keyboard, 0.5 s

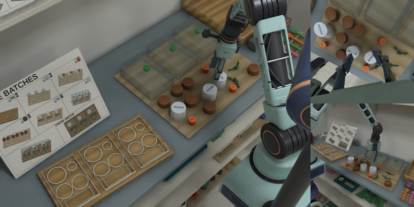R 233 1140 1057, -17 99 0, 5 1 100, 72. Base. Camera 1251, 0 79 62, 100 0 0

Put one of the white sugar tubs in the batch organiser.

> d32 f13 w24
